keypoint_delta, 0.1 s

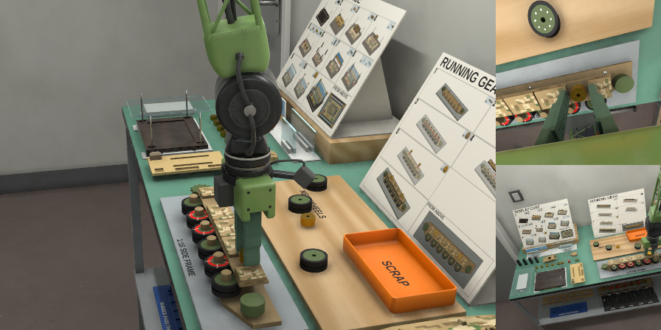R 2 522 898, 0 100 0, 28 0 -96, 34. Base. Camera 580, 0 39 92, 100 0 0

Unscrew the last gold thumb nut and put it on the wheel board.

R500500500498500499502500500 B500500500
